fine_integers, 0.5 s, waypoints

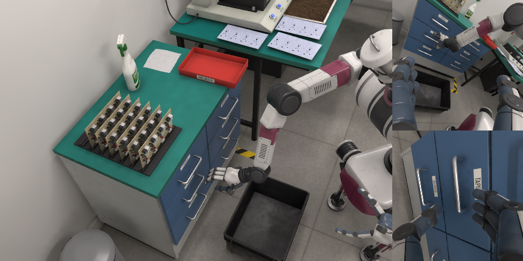R 838 -203 135, 74 -38 -56, 40 -41 82, 47, tips 0 -33 145, 23 31 147, 0 31 147, -23 31 147. L 481 198 377, 47 -85 -23, -67 -52 53, 126, tips 0 76 145, 23 -74 147, 0 -74 147, -23 -74 147. Camera 1042 614 1522, -12 -63 -77, -95 29 -9
83769,-20328,13497,20219,9914,7130,4696,0,-3327,14527,2303,3139,14662,0,3139,14663,-2303,3139,14663,48105,19829,37683,18822,-4659,10381,12610,0,7575,14486,2303,-7410,14652,0,-7410,14652,-2303,-7410,14652

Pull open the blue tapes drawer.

89633,-23110,8883,20308,9522,6483,2886,0,-2288,14531,2303,2219,14661,0,2220,14661,-2303,2220,14661,48122,19833,37633,18813,-4651,10375,12610,0,7575,14485,2303,-7410,14652,0,-7410,14652,-2303,-7410,14652
